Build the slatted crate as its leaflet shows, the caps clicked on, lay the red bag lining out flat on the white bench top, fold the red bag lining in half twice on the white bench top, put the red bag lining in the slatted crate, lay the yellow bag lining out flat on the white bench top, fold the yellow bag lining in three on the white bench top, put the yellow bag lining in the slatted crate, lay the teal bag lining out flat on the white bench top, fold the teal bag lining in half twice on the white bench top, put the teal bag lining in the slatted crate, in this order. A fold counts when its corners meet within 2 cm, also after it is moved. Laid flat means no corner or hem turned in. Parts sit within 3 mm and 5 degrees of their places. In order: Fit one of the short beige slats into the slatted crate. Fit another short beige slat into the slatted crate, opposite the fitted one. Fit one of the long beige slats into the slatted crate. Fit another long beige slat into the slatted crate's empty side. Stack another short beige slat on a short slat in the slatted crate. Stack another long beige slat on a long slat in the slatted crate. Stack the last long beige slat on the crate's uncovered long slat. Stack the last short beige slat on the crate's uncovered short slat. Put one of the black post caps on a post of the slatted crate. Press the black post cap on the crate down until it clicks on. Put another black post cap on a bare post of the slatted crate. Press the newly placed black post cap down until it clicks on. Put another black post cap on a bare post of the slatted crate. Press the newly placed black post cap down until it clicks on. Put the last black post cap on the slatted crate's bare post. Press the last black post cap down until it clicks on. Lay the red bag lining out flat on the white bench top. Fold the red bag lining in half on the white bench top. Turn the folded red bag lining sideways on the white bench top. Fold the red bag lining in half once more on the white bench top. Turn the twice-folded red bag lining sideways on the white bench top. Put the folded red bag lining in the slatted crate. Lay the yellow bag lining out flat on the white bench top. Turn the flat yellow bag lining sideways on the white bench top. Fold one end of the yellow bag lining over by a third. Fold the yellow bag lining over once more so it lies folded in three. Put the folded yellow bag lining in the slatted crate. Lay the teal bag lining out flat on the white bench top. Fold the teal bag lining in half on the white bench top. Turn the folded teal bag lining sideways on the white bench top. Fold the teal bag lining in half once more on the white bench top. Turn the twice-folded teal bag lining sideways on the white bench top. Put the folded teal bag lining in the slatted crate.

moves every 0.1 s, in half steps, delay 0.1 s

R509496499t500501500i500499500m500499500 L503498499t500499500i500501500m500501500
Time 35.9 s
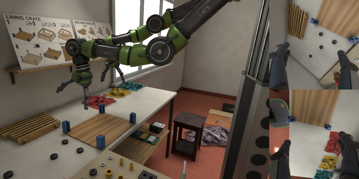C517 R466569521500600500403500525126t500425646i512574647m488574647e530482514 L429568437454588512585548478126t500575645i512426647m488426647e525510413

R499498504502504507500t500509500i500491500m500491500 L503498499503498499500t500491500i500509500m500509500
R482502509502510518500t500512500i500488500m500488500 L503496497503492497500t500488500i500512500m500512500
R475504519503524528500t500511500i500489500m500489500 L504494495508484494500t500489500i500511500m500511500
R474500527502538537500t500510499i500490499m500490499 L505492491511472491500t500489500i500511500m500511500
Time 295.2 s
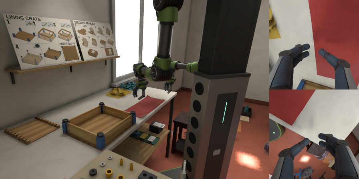C517 R573616616495595531485469594024t500479646i512520647m488520647e626543548 L507616570474595518574532441024t500521645i512480646m488480646e540548490

R393516461494518500500 L459498402499426508500
R414522469496516501500 L459500402501426511500
R442526478 L459500402502426513500
R463526485497506501500 L461502402503428516500
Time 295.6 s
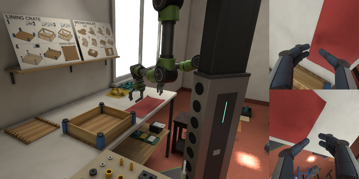C517 R558619611498596528493472596024t500479646i512520647m488520647e618540552 L501616556466594506589535472024t500521645i512480646m488480646e544548482

R482520492 L465506410505434516500
R492512497 L471514418505440516500
L476520435506452515500
L481524449504464514500
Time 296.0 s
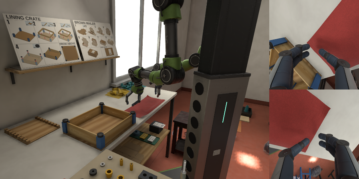C517 R554623609499596527494473596024t500479646i512520647m488520647e613537554 L495618541458590494590542507024t500521645i512480646m488480646e551547474

L486524466503476510500
R503500499 L492522480
L497514490501494503500
hold
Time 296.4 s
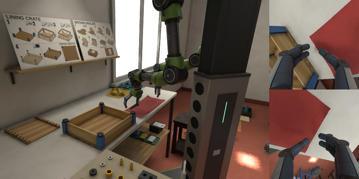C517 R554623610498596527494473596024t500479646i512520647m488520647e613537554 L492622535455588490586547520024t500521645i512480646m488480646e554546471

hold
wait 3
R503498499 L504498499
R504498499
hold
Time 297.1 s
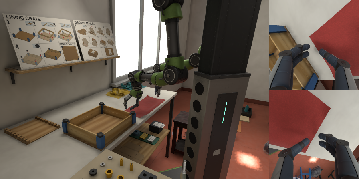C517 R554623609498596527494473596024t500479646i512520647m488520647e613537554 L492622535454588489586547520024t500521645i512480646m488480646e554546471

hold
hold
R500504500 L503506499
R500512500 L503512499
R500522500500502500500 L500524500
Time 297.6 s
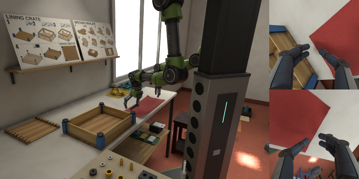C517 R555623610498596527494473596024t500479646i512520647m488520647e613537554 L492623535454588489586547520024t500521645i512480646m488480646e554546471

R501530498 L500530500
R501528498 L501528498
R501520498 L501520498
R503510499
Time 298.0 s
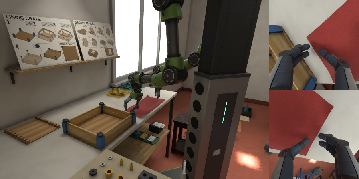C517 R554628610499596527495473596024t500479646i512520647m488520647e611536556 L492627535454588489586547520024t500521645i512480646m488480646e553546472

hold
hold
R503500499
hold
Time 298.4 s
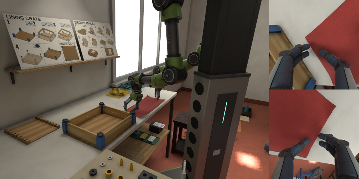C517 R554629610499596527495473596024t500479645i512520647m488520647e611536556 L492628535454588489586547520024t500521645i512480646m488480646e553546472

hold
L502500501
R501502498 L502502501
R501504498
L501502498t500500501
R502504501 L501502498t500501501
Rt500498501
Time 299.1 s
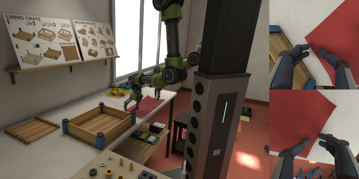C517 R554629609499596527495473596023t500480645i512520647m488520647e611535556 L492628535454588490586547520022t500520645i512480646m488480646e553546472

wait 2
Lt500503501
R503504499t500497501 L500502500
R501504496502504501500 L492502504500504500500
R503504491502508501500 L482502509500508500500t500504501
R505504480500516500500 L463502521500514500500
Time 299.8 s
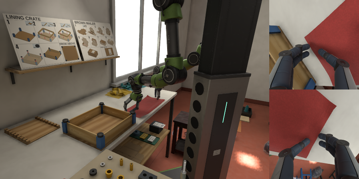C517 R554629610499596527496473596023t500480645i512520647m488520647e611535557 L492628536454588490586547519022t500520645i512480646m488480646e553546472

R504504470500524500500 L447504533500520500500
R505502461501532498500t500495502 L430504544500526500500
R504502457501538498500 L419502551499528502500t500505502
R499502453500540500500t500494502 L416502556499530502500
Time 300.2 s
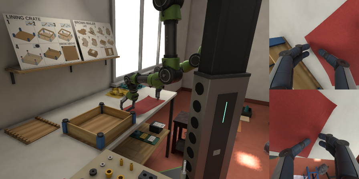C517 R555629605503596527509473596022t500481645i512520647m488520647e613537553 L483628542454589495588546510022t500519645i512480646m488480646e549547478

R495504454500540500500 L415502558499530502500t500506502
R488504454500538500500t500494502 L418504561500530500500
R484504452500538500500 L419504563500530500500
R481504449500538500500t500494502 L420504568500530500500t500506502
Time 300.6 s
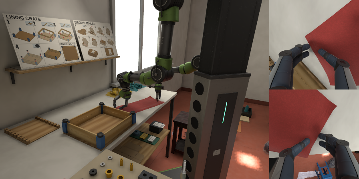C517 R554629598509596526530473591023t500480645i512520647m488520647e616540548 L470628551454588503588547495023t500520645i512480646m488480646e540548489

R478504446500540500500t500493502 L424504569500532500500
R476504439500542500500 L427504572500534500500
R474504432500544500500 L432504576500534500500t500506502
R473506425500546500500 L438504578499536502500
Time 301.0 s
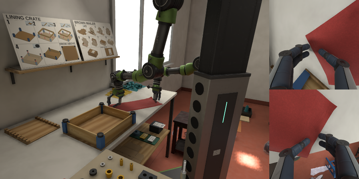C517 R550629590514596523550472582023t500480646i512520647m488520647e617541544 L458628563455589511586546479023t500520645i512480646m488480646e528547501

R473506419500548500500t500493501 L445504581499538502500t500507502
R471506412500550500500 L454504579502540501500
R469506405500552500500t500492501 L465506579502540501500
R468504401500552500500 L477506573500540500500
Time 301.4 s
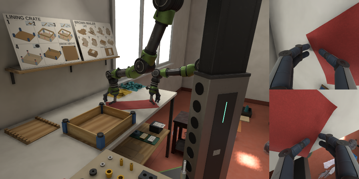C517 R545629577520596519570472566023t500480645i512520647m488520647e618543539 L449628576458589520580546461024t500521646i512480646m488480646e516542513

R469504399500552500500 L489506568500540500500
R469506399500550500500 L500506563500540500500
R469506399499550502500t500493502 L510506558502540501500
R466506400500548500500 L519506555502538501500
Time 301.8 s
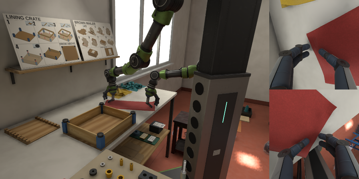C517 R540629562525596513586472543025t500478645i512520647m488520647e618544534 L447628588464589529569546445024t500521646i512480646m488480646e509536522

R464506401500548500500 L525506551502538501500
R460506406500546500500 L528506548500536500500
R460506412500544500500 L530506542500534500500t500507501
R467506430500536500500 L527506532500528500500
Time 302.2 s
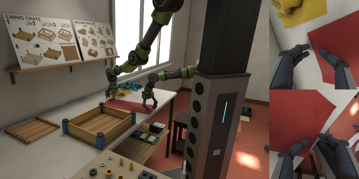C517 R533629546527596506594472519025t500478645i512520647m488520647e616543530 L450628596470588536556547432023t500521646i512480646m488480646e507533528

R477506450500526500500t500494503 L522506522500520500500
R489506469 L513504513500512500500t500507502
L509504505
hold
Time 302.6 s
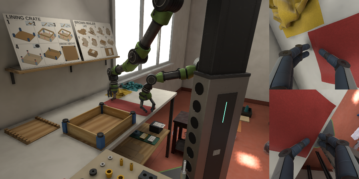C517 R529629538527596502596473505024t500479646i512520647m488520647e612542527 L453628600474589539548546426024t500522645i512480646m488480646e506531532

L506506500
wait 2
R503498497499500497500 L504496499
R505484497 L505484497
R504456499t500493501 L508456496t500506502
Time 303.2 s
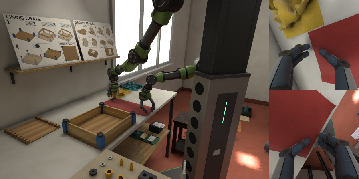C517 R529628538527596502596473505025t500478647i512520647m488520647e612542527 L453628600474589539548546426026t500523646i512480646m488480646e507531531

R506428502500496500500 L513428492502502501500
R515412505501486504500t500503499 L531414483504504501500t500497499
R532418513501474509500t500501498i500504500m500504500 L553420469506508502500t500500498i500495500m500495500
R552440522499458515500t500493498i500513500m500513500 L581442454510512501500t500508498i500486500m500487500
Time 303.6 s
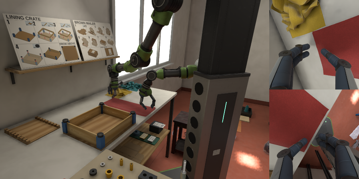C517 R529620539527596502596473507030t500473647i512520647m488520647e616544527 L454619600475588540547547426030t500527647i512480646m488480646e512536525

R567466533501444517500t500489499i500515500m500515500 L605466441512516502500t500511499i500485500m500485500
R578484539504434520500 L623486430514518503500
R581494542506430519500 L631496426516520503500
R583498541511428518500 L634500423518520504500
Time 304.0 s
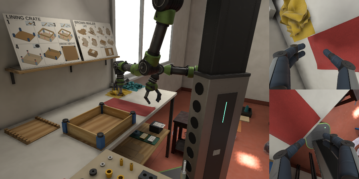C517 R538612543517598509592482533050t500466646i512533647m488533647e630547526 L469612592477586547541552425051t500535645i512467646m488467647e525545509

R583500541513426517500t500499500 L632500422517520506500
R583500541516426516500 L631500424517520506500
R583500543518426515500 L631500424515520505500
R583500543521426512500 L631500426515520505500
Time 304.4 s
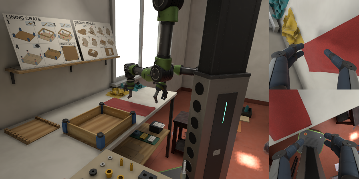C517 R552612551501598519573487567055t500464646i512535647m488535647e645548523 L491612580481580557531560426054t500536645i512465646m488464646e541548488

R581500542524426510500 L631500426517518506500
R581500542527428507500 L631500424517518506500
R581500542530428506500 L629500424519518506500
R583500541534430505500 L627500425519518506500
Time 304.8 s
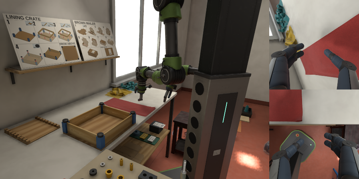C517 R566612559483594529537479591055t500464646i512535647m488535647e658547516 L515612566485573566520568429055t500536645i512465646m488464646e551543459

R581500540537432504500 L621500429516518508500
R578500539537436502500 L605500439515514507500
R570502536536442500500 L582500452511512504500
R555502529530456500500 L551500469508508503500
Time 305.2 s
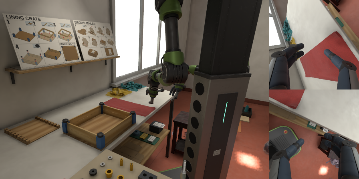C517 R578612565469588537506463593055t500464646i512535647m488535647e664546509 L533612556487567573512574434055t500536645i512465646m488464646e544538445

R537502521522468499500 L527500484
R521500512
L504500499
R506500502503498499500
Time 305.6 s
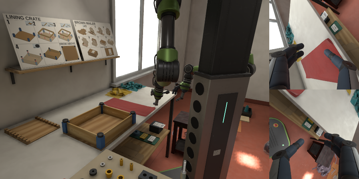C517 R585612569461583541487451586055t500464646i512535647m488535647e666544503 L539612552489565576509576436055t500536645i512465646m488464646e536535440

R502500501
hold
hold
hold
hold
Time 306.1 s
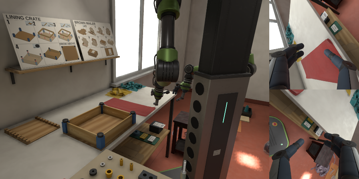C517 R586612570461582541486450586055t500464646i512535647m488535647e666544503 L539612553489565576509576436055t500536645i512465646m488464646e536535440

R497500501 L500502500
hold
hold
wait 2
B500500503
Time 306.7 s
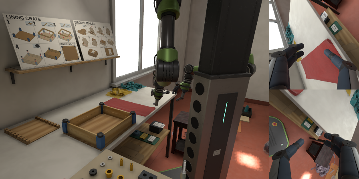C517 R585612570461582541486450586055t500464646i512535647m488535647e666544503 L539612553489565576509576436055t500536645i512465646m488464646e536535440

B500500513
B500500528
B500500543
B499500555
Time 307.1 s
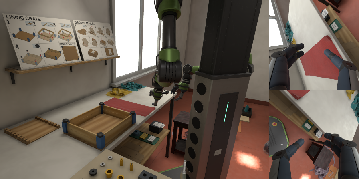C517 R579612569458582538479450584055t500464646i512535647m488535647e665544508 L534612548484565575513576437055t500536645i512465646m488464646e540535436

B499500564
R501500498 B499500570
B500500574
B499500574
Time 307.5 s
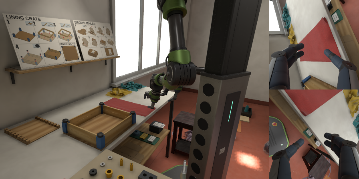C517 R565612563452582530465450579055t500464646i512535647m488535647e661544517 L525612535471565571524576440055t500536645i512465646m488464646e548535427

B499500571
B499501565
B500500556
B500500544
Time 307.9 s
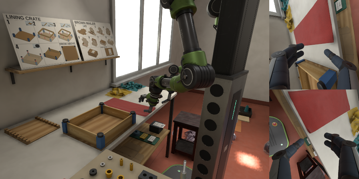C517 R550612554447582520449450570055t500464646i512535647m488535647e653544529 L517612519457565563536576446055t500536645i512465646m488464646e562535417

B500500531
B500500516
hold
hold
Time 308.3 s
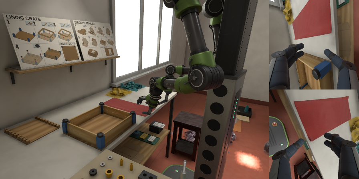C517 R545612550445582516444450566055t500464646i512535647m488535647e649544535 L514612512452565560540576449055t500536645i512465646m488464646e569535414

hold
hold
R500500500 L502500501
R499506502504496501500 L508500509
R501516504507488504500 L516500520
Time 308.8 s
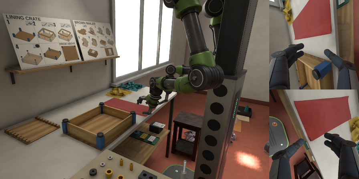C517 R545612551445582516444450566055t500464646i512535647m488535647e649544535 L514612512452565560540576449055t500536645i512465646m488464646e569535414

R500534506516478508500 L532506536500502500500
R501550511525468513500 L545514549
R499566515535458516500 L550538553500504500500
R498576518542452519500 L545560549
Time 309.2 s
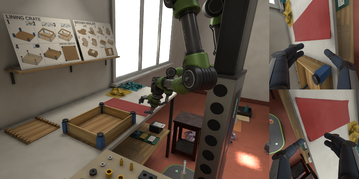C517 R545616552441579516440444557055t500464646i512535647m488535647e650544535 L519613517453564560540576449055t500536645i512465646m488464646e561537414

R499574516542454519500 L531582534
R499566515538460517500 L518590521
R501548511530472512500 L508578509
R500532506520482509500 L504558501
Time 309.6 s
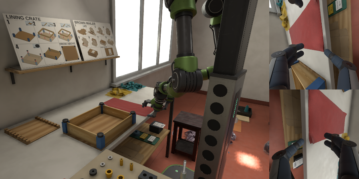C517 R544628554429569516436428526055t500464646i512535647m488535647e651543535 L524624524453564560539577449055t500536645i512465646m488464646e552541420

R499516502511490504500 L503534499
hold
hold
hold
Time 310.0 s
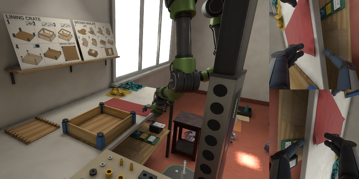C517 R544632555425565516437424514055t500464646i512535647m488535647e650543536 L525632524453564561539577449055t500536645i512465646m488464646e551542424

hold
R500512500500502500500 L499512497
R500526500 L499526497500498500500
R500536500 L499534497
R503536499500502500500 L501534498
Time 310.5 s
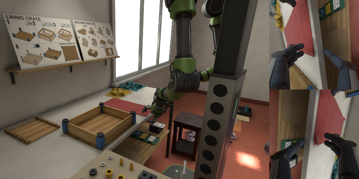C517 R544635555425565517437424514055t500464646i512535647m488535647e649544536 L524635524453564560539577449055t500536645i512465646m488464646e551542425

R508526496 L506524496500498500500
R513514492 L513514492
R523504487 L522506484
R532502481 L528504480
